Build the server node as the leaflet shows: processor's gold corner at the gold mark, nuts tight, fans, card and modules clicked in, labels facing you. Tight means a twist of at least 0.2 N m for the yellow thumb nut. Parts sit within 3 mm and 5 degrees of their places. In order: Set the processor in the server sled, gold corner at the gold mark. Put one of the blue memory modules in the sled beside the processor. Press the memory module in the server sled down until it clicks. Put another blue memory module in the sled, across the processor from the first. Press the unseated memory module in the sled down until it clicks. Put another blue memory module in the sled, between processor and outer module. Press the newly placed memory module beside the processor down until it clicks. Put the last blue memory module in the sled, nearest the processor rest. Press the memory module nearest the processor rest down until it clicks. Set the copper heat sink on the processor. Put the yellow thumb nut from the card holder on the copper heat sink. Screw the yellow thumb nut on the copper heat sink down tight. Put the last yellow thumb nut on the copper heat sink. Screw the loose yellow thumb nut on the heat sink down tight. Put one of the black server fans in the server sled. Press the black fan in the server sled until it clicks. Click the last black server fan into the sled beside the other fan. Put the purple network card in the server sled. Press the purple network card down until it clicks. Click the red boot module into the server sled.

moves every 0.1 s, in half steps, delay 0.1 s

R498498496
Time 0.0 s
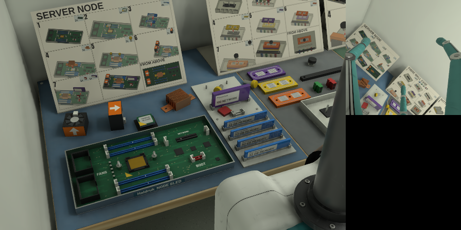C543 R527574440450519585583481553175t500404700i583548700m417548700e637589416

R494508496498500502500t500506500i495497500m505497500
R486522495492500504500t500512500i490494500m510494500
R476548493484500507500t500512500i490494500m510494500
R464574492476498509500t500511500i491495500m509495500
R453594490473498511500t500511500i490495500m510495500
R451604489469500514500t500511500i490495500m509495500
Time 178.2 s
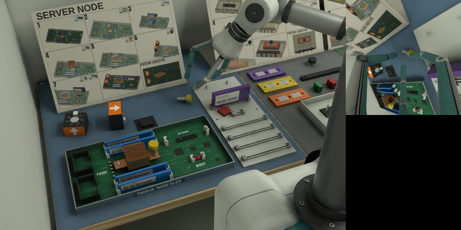C543 R513674471445582512567553447034t500477699i520512699m480512700e632623422

R500524498536452508500
R494528498524470505500
R494522498
hold
R496502498
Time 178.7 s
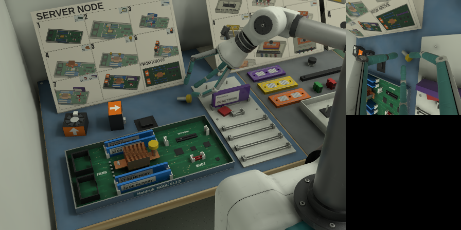C543 R513678471437577512575564484034t500477699i520512699m480512700e636628419

hold
hold
hold
R494504496
R488514497500502498500
R482526499
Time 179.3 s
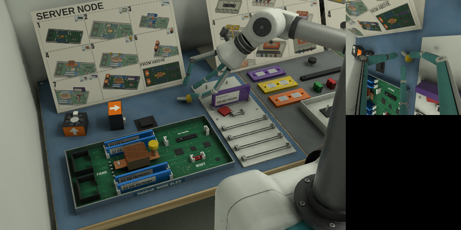C543 R512679471437576513575564485034t500477699i520512699m480512700e636629419

R478534499500502496500
R480536499
R484534499
R490524499
R492516498
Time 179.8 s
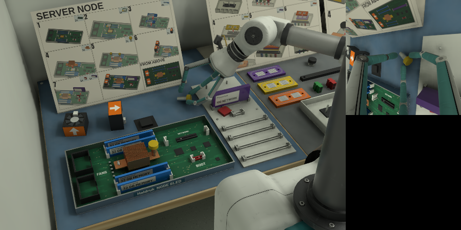C543 R509686471438578513576563484034t500477699i520512699m480512700e632631420

hold
hold
hold
Rt500502500i498499500m503498500
Rt500504500i496498500m505497500
hold
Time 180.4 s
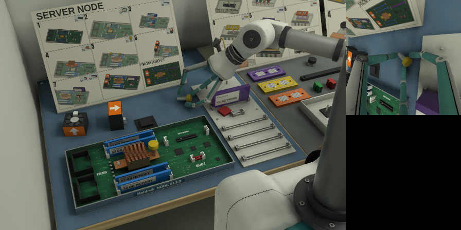C543 R508688472438578513576563484033t500477699i520511699m480511700e631632421

Rt500504501i499500500m501500500
Rt500504500
Rt500505500
Rt500506500
hold
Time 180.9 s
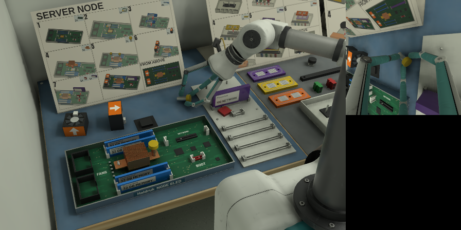C543 R508688472438578513576563484026t500484699i519511700m482510700e631632421

Rt500505500
Rt500505500
Rt500505500
Rt500501500i499499500m502499500
Rt500504498i493496498m508496498
Rt500508496i487493495m513493495
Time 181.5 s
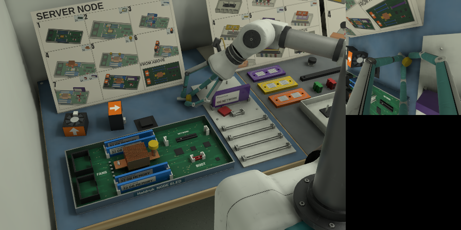C543 R508688472438578513576563484021t500492700i519511700m482510700e631632421

Rt500511495i484491494m515491494
Rt500509497
Rm515493495
Rm515494495
hold
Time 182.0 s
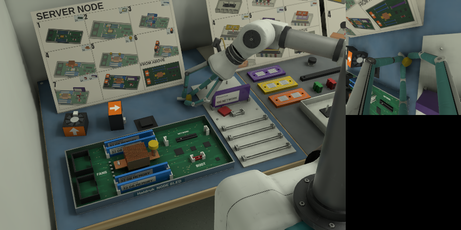C543 R508688472438578513576563484016t500494698i517510699m484508699e631632421

Ri484493495
hold
R500494498
R500486498
R496470494504498500500
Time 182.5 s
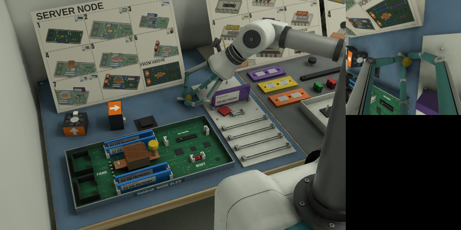C543 R508688472438578513576563484016t500495698i517510699m484508699e632632421

R491450486510492497500m516495495
R480430469520482493500
R469410452533470488500
R458400434545458484500
R452398422553450481500e477436519
